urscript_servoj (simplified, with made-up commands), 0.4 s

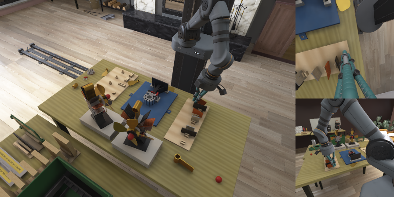R joints -15 -28 34 109 -24 53 97, 468 230 32, -2 -18 -98, -87 -48 10, 4. Torso joints 712. Base. Camera 1177 339 745, -59 -35 -73, -52 85 1
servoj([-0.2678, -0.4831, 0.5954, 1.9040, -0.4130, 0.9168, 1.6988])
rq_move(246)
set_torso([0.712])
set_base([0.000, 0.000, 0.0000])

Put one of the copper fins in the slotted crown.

servoj([-0.3785, -0.4498, 0.6824, 1.7295, -0.5552, 1.1440, 1.7261])
rq_move(254)
set_base([0.000, 0.000, -0.0002])
